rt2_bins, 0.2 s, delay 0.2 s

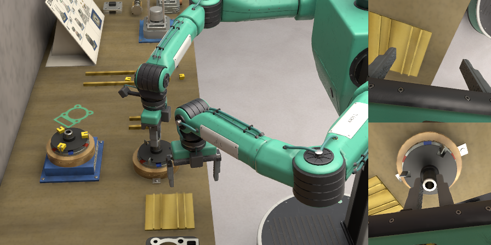R 651 97 93, 0 1 -100, -29 -96 -1, 23. L 556 263 84, 0 0 -100, -99 -10 0, 110. Camera 656 1341 1082, -6 -80 -60, -100 8 -1

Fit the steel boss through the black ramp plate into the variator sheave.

0 128 128 124 128 128 128 212 128 128 128 128 128 128 1
